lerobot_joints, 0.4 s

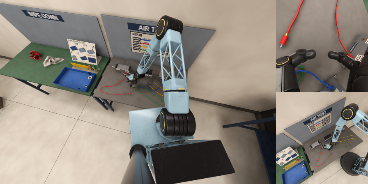R joints 8 66 21 115 -22 -16 -1, 643 220 90, 26 42 -87, 87 29 39, 30, tips 0 -28 158, 30 125 157, 0 26 160, -30 125 157. Torso joints 812. Camera 3 195 1093, 45 -6 -89, -13 -99 0
{"j1.pos": 7.6, "j2.pos": 66.1, "j3.pos": 20.9, "j4.pos": 115.2, "j5.pos": -22.1, "j6.pos": -16.4, "j7.pos": -1.3, "grip.pos": 20, "thumb_x.pos": 0.0, "thumb_y.pos": -27.9, "thumb_z.pos": 158.1, "index_x.pos": 30.3, "index_y.pos": 124.5, "index_z.pos": 157.2, "middle_x.pos": 0.0, "middle_y.pos": 25.8, "middle_z.pos": 159.7, "ring_x.pos": -30.3, "ring_y.pos": 124.8, "ring_z.pos": 156.9, "t1.pos": 811.9}

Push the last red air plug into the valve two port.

{"j1.pos": -10.1, "j2.pos": 60.7, "j3.pos": 8.9, "j4.pos": 115.9, "j5.pos": -5.4, "j6.pos": -9.9, "j7.pos": 4.8, "grip.pos": 20, "thumb_x.pos": 0.0, "thumb_y.pos": -28.4, "thumb_z.pos": 157.4, "index_x.pos": 30.3, "index_y.pos": 123.9, "index_z.pos": 157.8, "middle_x.pos": 0.0, "middle_y.pos": 25.9, "middle_z.pos": 159.6, "ring_x.pos": -30.3, "ring_y.pos": 124.2, "ring_z.pos": 156.6, "t1.pos": 811.9}
